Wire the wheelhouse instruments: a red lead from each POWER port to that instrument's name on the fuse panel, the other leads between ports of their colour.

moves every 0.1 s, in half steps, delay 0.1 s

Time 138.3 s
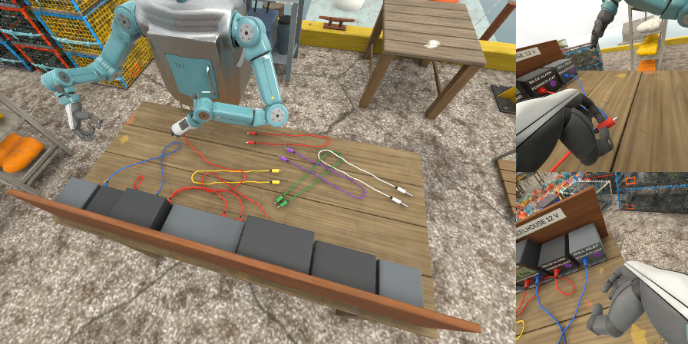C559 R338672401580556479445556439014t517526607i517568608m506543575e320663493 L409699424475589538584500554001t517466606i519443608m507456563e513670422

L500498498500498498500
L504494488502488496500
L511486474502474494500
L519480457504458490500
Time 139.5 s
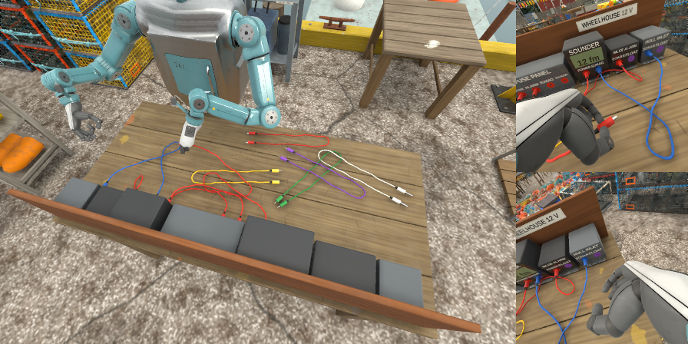C559 R338672401580556479445556438014t517526607i517568608m506543575e320663493 L421688394462590523499475597001t519465606i518443608m507455562e503673421

L526500437516438497500t502482490i504517488
L526500437516438499500t501486493i503514491m500500499
L526500437516438499500t501488494i503513492
L526504437516438501500t501485492i503515490
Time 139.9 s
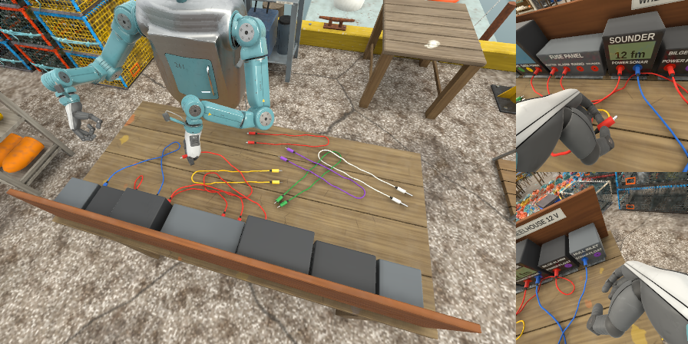C559 R338672401580556479445556439014t517526607i517568608m506543575e320663493 L427688378454588513452462579002t519465606i518443608m507455562e496673420

L526510437514438504500t502483490i504517488m500500501
L526518437514440506500t502480488i504519486e486490486
L526522437514440508500t503478486i505521484e495484480
L526522437512438510500t503477485i505522483e497482478
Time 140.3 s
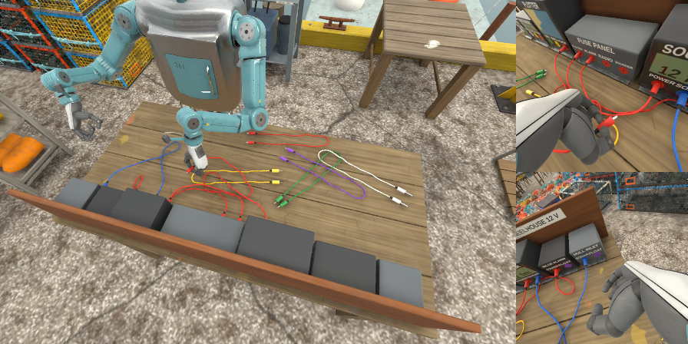C559 R338672401580556479445556438014t517526607i517568608m506543575e320663493 L432692366446584502428453551001t519465606i519443608m507455562e491671417

L524524437510440510500e495484480
L518532437508450510500e493484480
L510538436506462508500e495482478
L502538436502478504500e489478474
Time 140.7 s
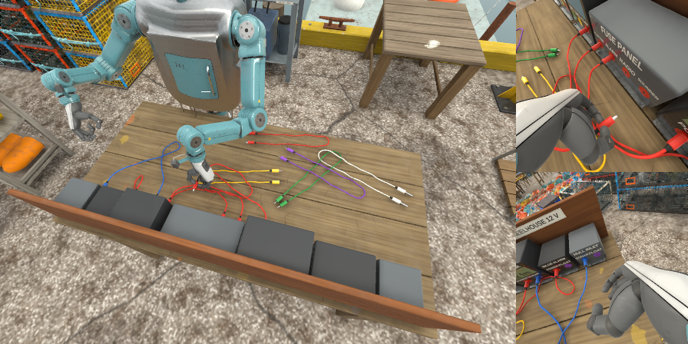C559 R338672401580556479445556439014t517526607i517568608m506543575e320663493 L435698352442581487419445519001t519465606i519443608m507455563e490667413

L494532438e485472469
L492520452e489472472
L493508468e493476478
L499502482
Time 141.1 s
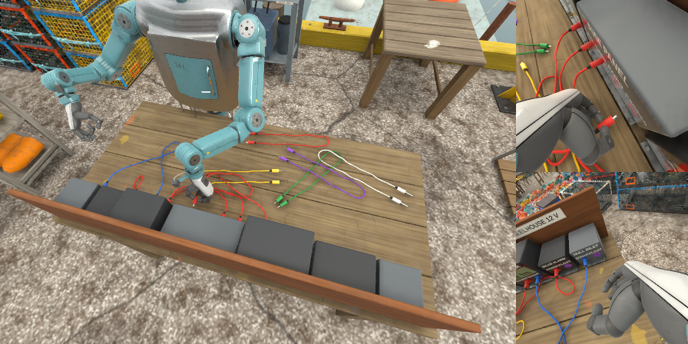C559 R338672401580556479445556439014t517526607i517568608m506543575e320663493 L434703341443581485418445516001t519465606i519443608m507455563e488662407

Lt501481489i504519486
Lt501485492i504516489m500500498
Lt500489494i502512492
Lt500491495i502511493m500500499
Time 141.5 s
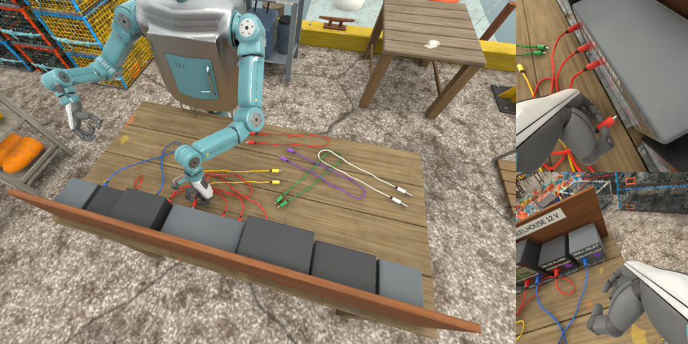C559 R338672401580556479445556439014t517526607i517568608m506543575e320663493 L434703340443580485418445516001t519465606i520443608m507455561e487661407

Lm500500501
hold
L498500498
L496498492500508502500
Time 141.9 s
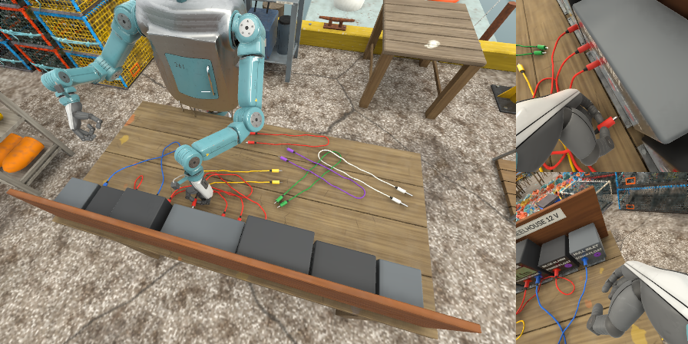C559 R338672401580556479445556439014t517526607i517568608m506543575e320663493 L434703340442580485418445517002t518466606i518443608m507455562e487661406

L494498486500516502500
L497498484500514502500
L496498486500510500500
L496498492
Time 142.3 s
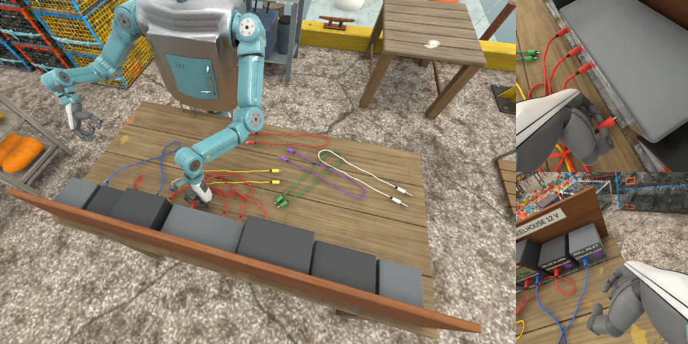C559 R338672401580556479445556439014t517526607i517568608m506543575e320663493 L433703337441580490421444523002t518466606i519443608m507455562e487659405

hold
hold
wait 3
L502502498
L502502494
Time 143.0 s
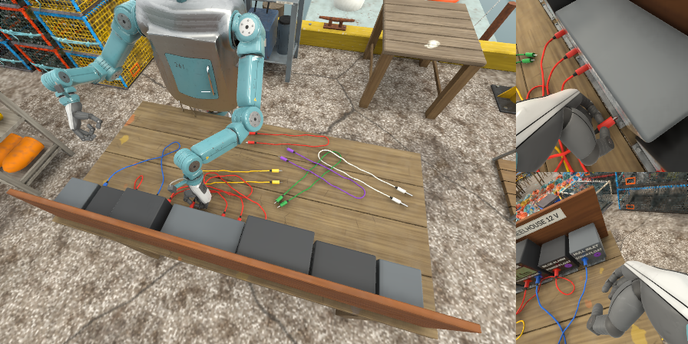C559 R338672401580556479445556439014t517526607i517568608m506543575e320663493 L433703337441580491421444524002t518466606i519443608m507455562e486659404

L500502488
L496502486
L496500488
L498500490t501489495i502512492
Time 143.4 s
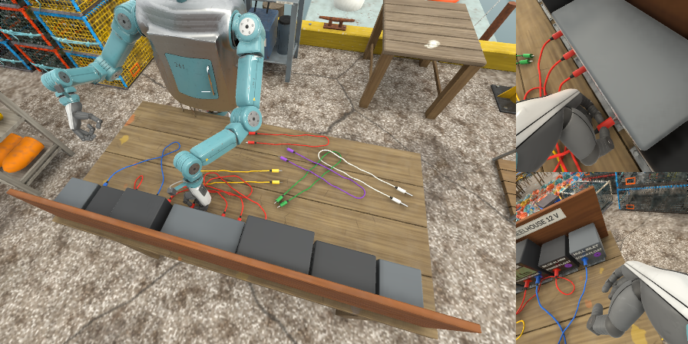C559 R338672401580556479445556438014t517526607i517568608m506543575e320663493 L432703335441580491421444524002t518466606i519443608m507455562e485657403

Lt502486493i503514490
Lt503484492i502517488
Lt504482489i500519485
Lt505480488i503520484
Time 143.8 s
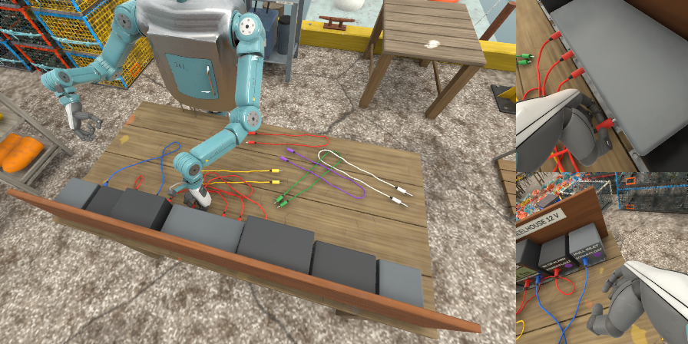C559 R338672401580556479445556438014t517526607i517568608m506543575e320663493 L432703334441580491421444524001t516465606i519443608m507455562e484657403

Lt506477486i505522482
hold
L498500494
L498498492498498502500
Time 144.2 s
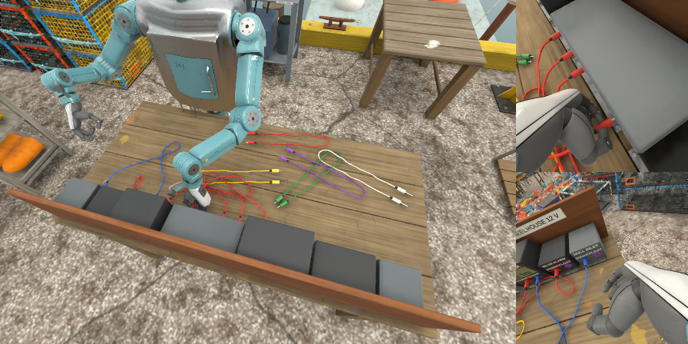C559 R338672401580556479445556438014t517526607i517568608m506543575e320663493 L432703334441580491421444524001t516465606i519443608m507455562e484657403

L496496486494496502500
L493494478492494504500
L491492476490494504500
L491492476492494504500t505478486i505522484
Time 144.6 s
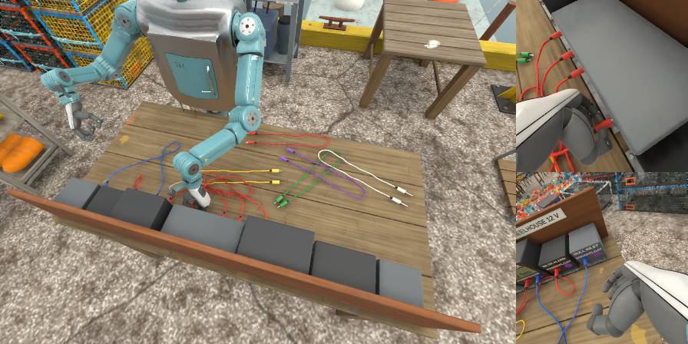C559 R338671402580556479445556438014t517526607i517568608m506543575e320663493 L432703332440579485421444523001t516465605i518443608m507455562e484657403

L493492482494496502500
R498502498
R498502498502500500500
hold
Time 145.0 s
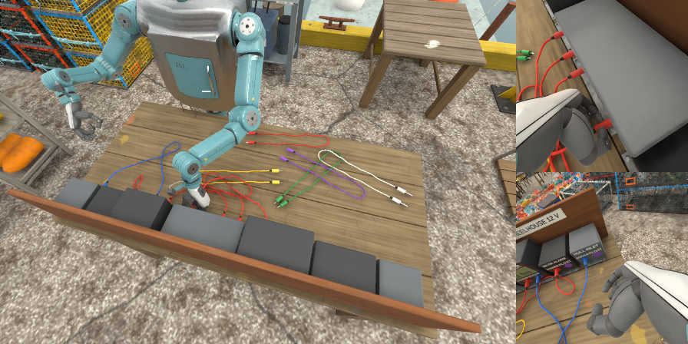C559 R338671402580556480445556439014t517526607i517568608m506543575e320663493 L431703332440578483420444523001t515464605i518443608m507455562e484658404

hold
R510506498498486502500 L498496492t504484491i504517489
R522510501498468506500 L502500502t501495498i501506498
R538514503496448510500 Lt500501500i500499500
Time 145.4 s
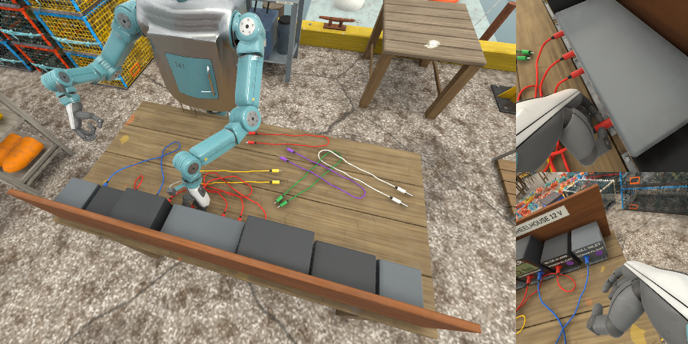C559 R341673402581558491453554430014t517526607i517568608m506543575e319662492 L432703332440578482421444523002t515465606i518443609m507455562e485659404

R552516508492432510500 Lt500501500
R560518510490422510500 L498502500t500502500i500498500
R560518510488422510500 L500500502t500503499i500498499
R560518510488422508500 L502494504t500506500i499493499m500501502
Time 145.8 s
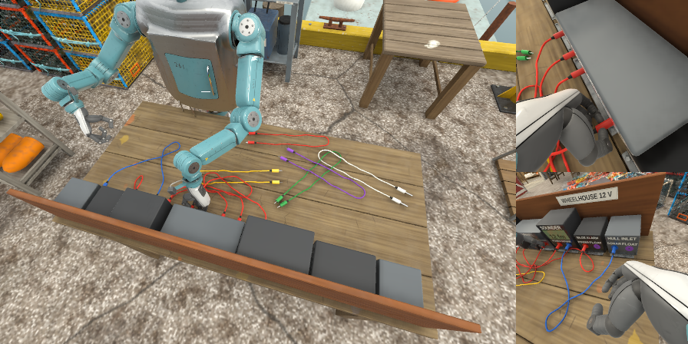C559 R352676406572564525489547412014t517526607i517568608m506543575e319661483 L432703332440578482421444524005t515467606i518440609m507455562e485659404

R562518510486422506500 L504482510t501509501i499490499m500501506
R562518510484422505500 L509466524500502500500t501505501i499493500
R562518512484422503500 L517452537498504500500t502502501i500498500m500500506
R564518512484422499500e522496443 L538446547494516504500m500500506e569516516
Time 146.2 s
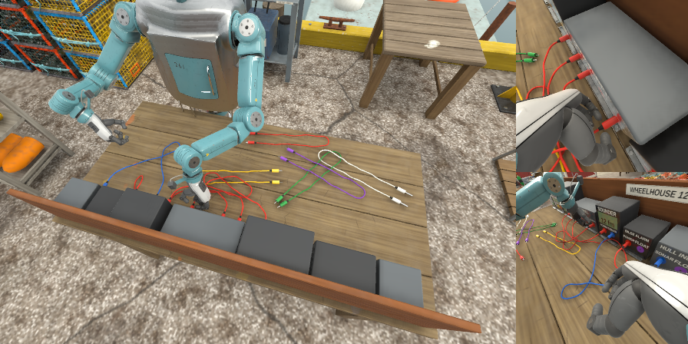C559 R364681409546571553539538416014t517526607i517568608m506543575e323661471 L434696337439578482421444525016t516474606i517432608m507456568e489661406

R564518512484424497500e520490445 L558446552488530506500e601518525
R564518512484424495500e516484445 L578450555484542509500m500501504e625514540
R564518512486424496500e518480443 L588454553482550513500e636504553
R562518512486424494500e522476441 L592456553481554517500
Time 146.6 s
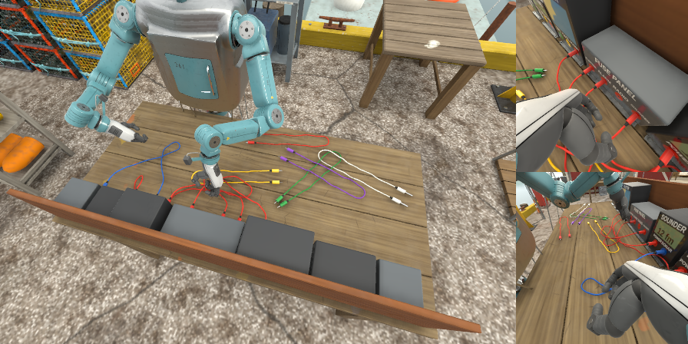C559 R376685412515577563580528447014t517526607i517568608m506543575e327658459 L448685349431572491435444551014t517474607i517433608m507457574e514663414

R562518512486424490500e530480441 L594456553483554519500
R564518512488424488500e536480441 L592454553485554522500
R564518514490424488500e540476439 L588456549489552522500
R562518514490426486500e548478442 L571464538493542518500
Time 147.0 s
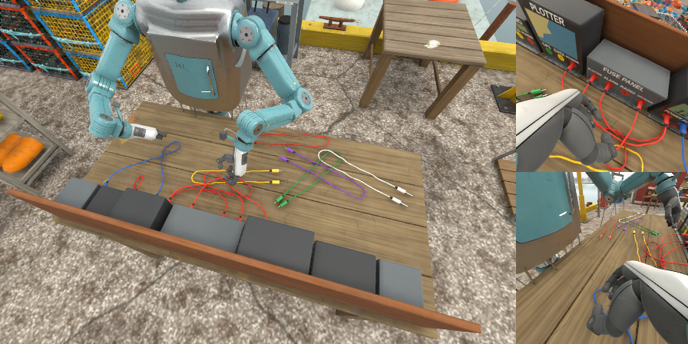C559 R388689415487582556598518497014t517526607i517568608m506543575e334653446 L467676361422561513468444576014t517474607i517433608m507457574e540656428

R562518514493426484500e556478444 L549474526496530514500
R564518514497426484500e562472442 L526486513498516508500
R564518514499426484500e568468442
R562518514499426484500e576466447 L502500500
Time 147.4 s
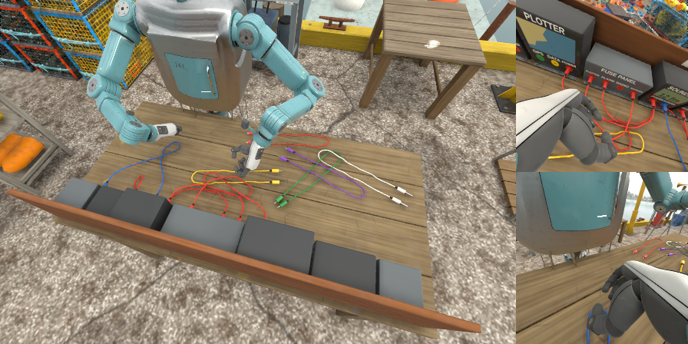C559 R402693418468586539584507555014t517526607i517568608m506543575e348647434 L474672364421557522483444581014t517474607i517433608m507457574e546652433

R558516514501428484500e580464453
R548512512502444486500e569470466
R532510509502462490500e551484482
R516506505500480494500
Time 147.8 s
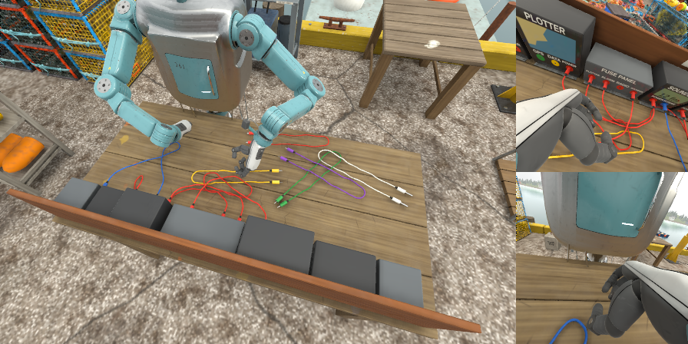C559 R411696419463589528560500580014t517526607i517568608m506543575e362642426 L474672364421557522483444581014t517474607i517433608m507457574e546652433

R506502502500492498500
hold
hold
B500501500
B500505500
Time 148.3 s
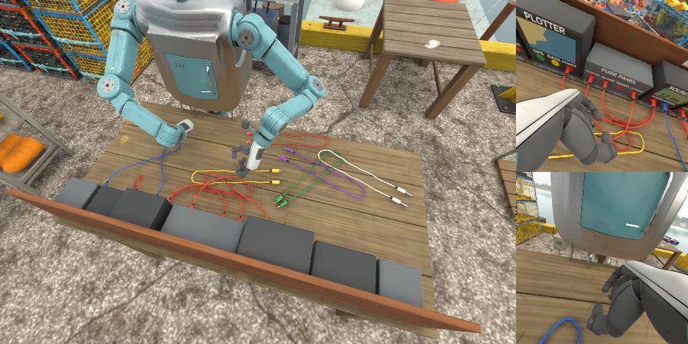C559 R411696419463589526557499582014t517526607i517568608m506543575e364642426 L474672364421557522483444581014t517474607i517433608m507457574e546652433

B500512500
B500520500
B500528500
B500535500
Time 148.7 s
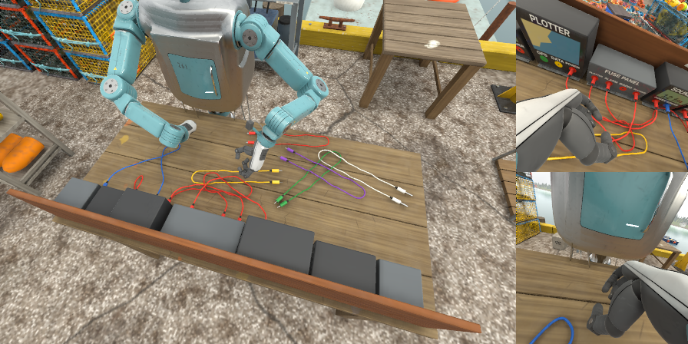C559 R419696417463589526557499582014t517526607i517568608m506543575e372642424 L482672362421557522483444581014t517474607i517433608m507457574e554652431

B500542500
B500549500
B499555500
B499559500
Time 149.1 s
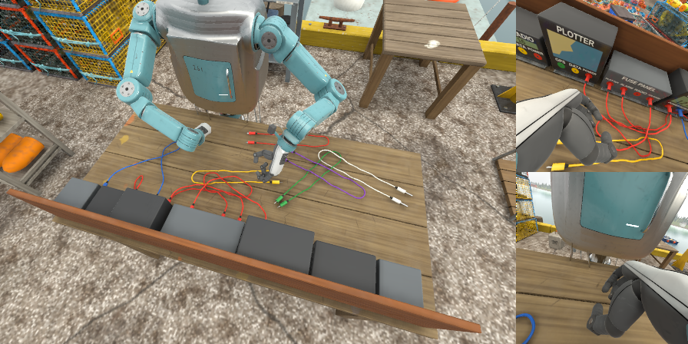C559 R437696412463589526557499582014t517526607i517568608m506543575e392642418 L499672358421557522483444581014t517474607i517433608m507457574e575652426

B500562500
B500565500
B500567499
B500568499
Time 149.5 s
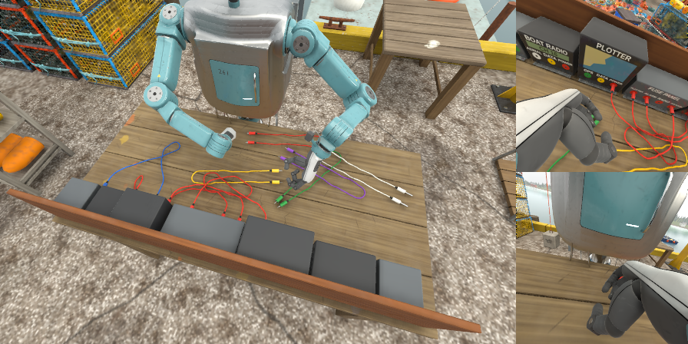C559 R464696405463589526557499582014t517526607i517568608m506543575e420642411 L527672350421557522483444581014t517474607i517433608m507457574e603652418

B500569500
B499568500
B499565500
B500562500
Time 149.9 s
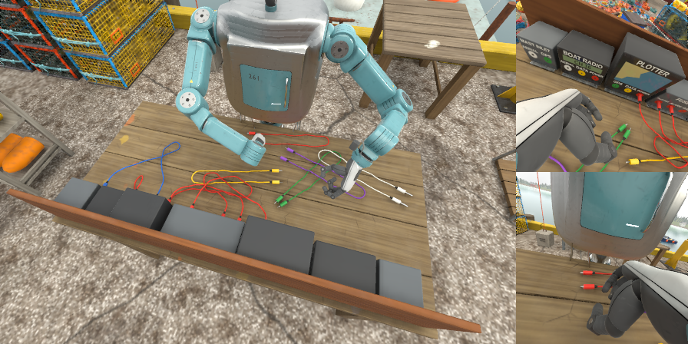C559 R494696397463589526557499582014t517526607i517568608m506543575e450642403 L557672342421556523483444581014t517474607i517433608m507457574e633652410

B500558500
B500553500
B500547500
B500541500
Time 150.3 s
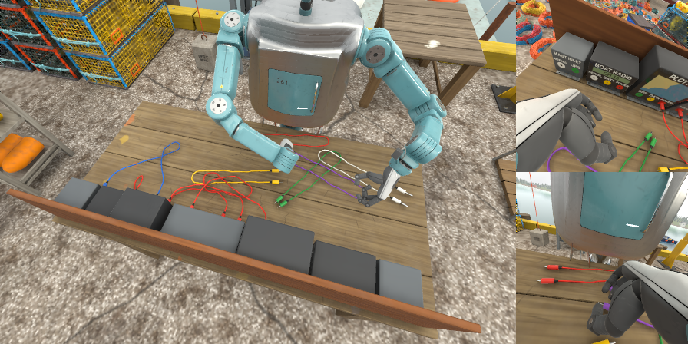C559 R519696390463589526557500582014t517526607i517568608m506543575e473642397 L581672335421556523483444581014t517474607i517433608m507457574e656652404

B500535500
R498500500 B500527500
B500519500
B500511500
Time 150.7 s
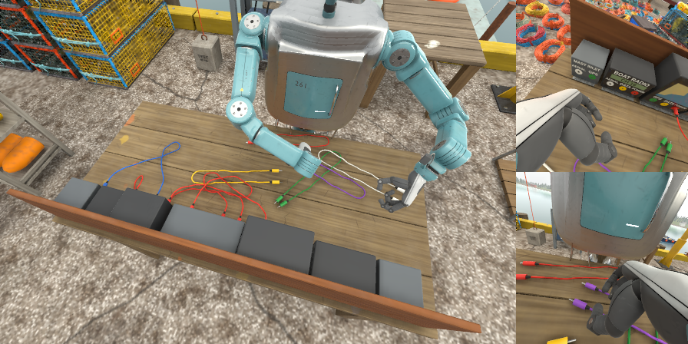C559 R534696386463589526557500582014t517526607i517568608m506543575e485642393 L596672331421556523483444581014t517474607i517433608m507457574e668652400

hold
hold
R490514508500498500500 B500500500
R481532517
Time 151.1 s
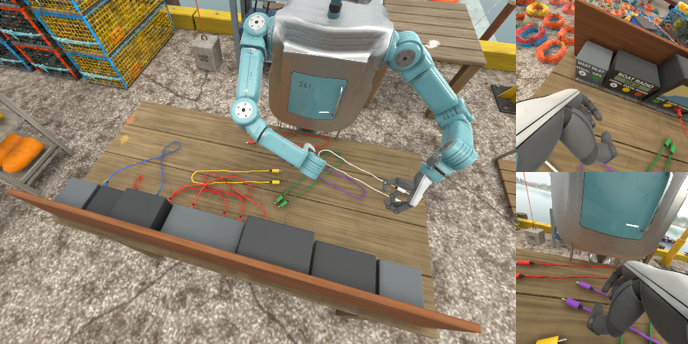C559 R533697387463589526557499582014t517526607i517568608m506543575e486642393 L597672331421557523483444581014t517474607i517433608m507457574e669652400

R471552527500496500500
R461564531498494500500
R465558527
R475544519500498500500
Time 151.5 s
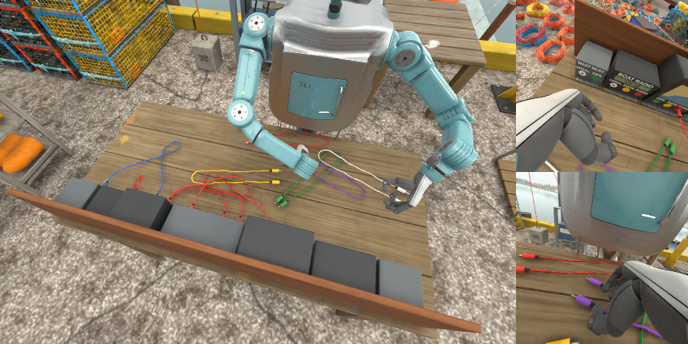C559 R526709392462589524554500584014t517526607i517568608m506543575e480648398 L597672331421557523483444581014t517474607i517433608m507457574e669652400

R486528512
R494516504
R498508500
hold
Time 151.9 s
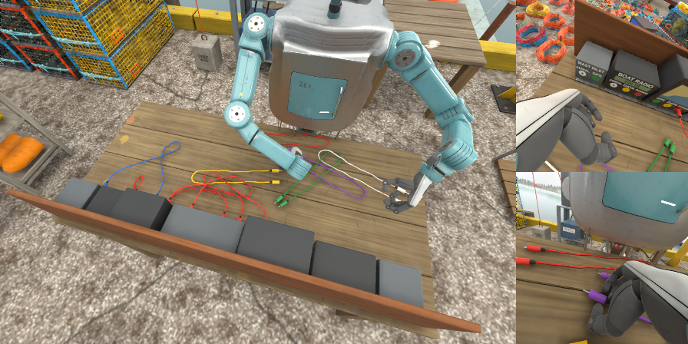C559 R525713394462589524554500584014t518526606i517568608m506543575e480650399 L597672331421557522483444581014t517474607i517433608m507457574e669652400

hold
Rt500504500i500496500
Ri500495500
Rt500504500
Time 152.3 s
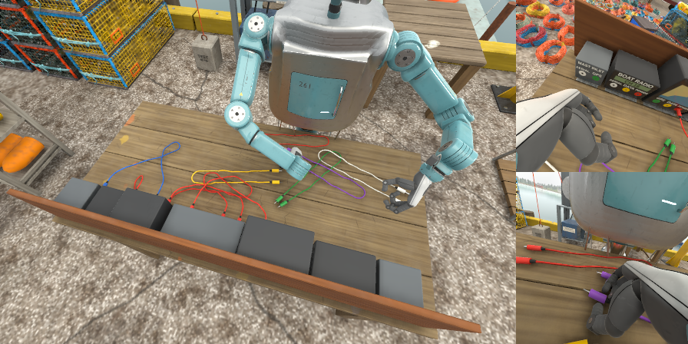C559 R525713394462589524554500584012t518528606i517566607m506543575e480650399 L597672331421557523483444581014t517474607i517433608m507457574e669652400

Rt500503500i501495500
Ri501495500
Rt499502500
Rt499503500i500495500
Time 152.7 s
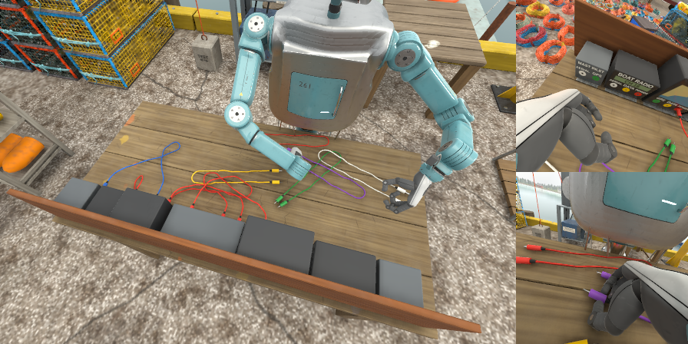C559 R525713394462589524554500584005t518531606i519560607m506543575e480650399 L597672331421557523483444581014t517474607i517433608m507457574e669652400

Rt499503500i500496500
Rt500501500i499500500
Rt500506497i501494496m500500498
Rt501515492i503486491m500500497
